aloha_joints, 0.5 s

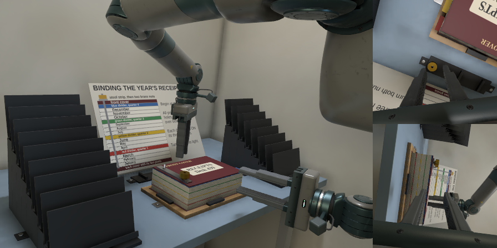R joints -29 16 -49 122 -100 -28 -2, 336 25 93, 93 37 -1, 1 0 100, 40. L joints 87 8 -115 75 -86 65 -73, 650 -3 66, -1 0 -100, -65 76 1, 38. Torso joints 745. Base. Camera -177 580 383, 80 -57 -21, -56 -82 10
[1.522, 0.133, -1.999, 1.302, -1.494, 1.141, -1.274, 0.30, -0.512, 0.281, -0.863, 2.123, -1.754, -0.492, -0.034, 0.31, 0.745, 0.000, 0.000, 0.000]

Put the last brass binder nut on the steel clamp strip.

[1.497, 0.111, -2.003, 1.250, -1.501, 1.132, -1.243, 0.30, -0.512, 0.282, -0.864, 2.122, -1.755, -0.492, -0.032, 0.31, 0.745, 0.000, 0.000, 0.000]
